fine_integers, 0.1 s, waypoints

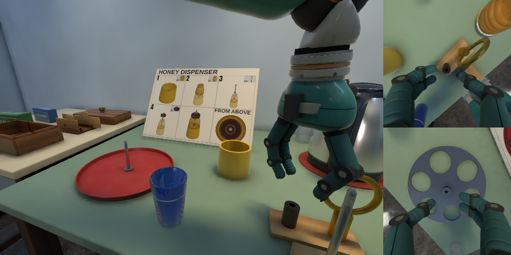R 481 -553 79, 4 8 -100, 86 -51 -1, 45, tips 0 -32 145, 12 31 147, -12 31 147. L 461 -48 99, 6 -7 -100, -76 -65 0, 41, tips 0 30 145, 12 -29 147, -12 -29 147. Base. Head 20 18. Camera 191 32 253, 89 32 -31, 34 -94 0
48060,-55313,7869,-26808,-15300,-1146,4540,0,-3182,14543,1152,3070,14661,-1151,3064,14660,46120,-4846,9927,28098,-13030,1379,4141,0,2989,14544,1151,-2862,14661,-1151,-2862,14661,0,0,0,3473,3124

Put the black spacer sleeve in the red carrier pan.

48050,-55203,7926,-26865,-15262,-1243,4576,0,-3174,14561,1151,3110,14667,-1151,3105,14667,45846,-5181,9547,27969,-13150,1333,4193,0,3026,14580,1152,-2908,14669,-1151,-2908,14669,14,-33,7,3473,3100
